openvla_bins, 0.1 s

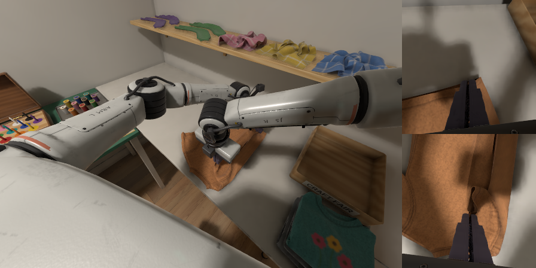R 63 96 505, 13 52 85, 73 53 -43, 3. L 279 -20 641, 57 49 66, 55 36 -75, 3. Base. Head 24 49. Camera 1280, 0 -65 -76

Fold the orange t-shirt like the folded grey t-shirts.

128 128 128 128 128 128 0 127 127 129 128 128 128 35 128 128 128 128 128
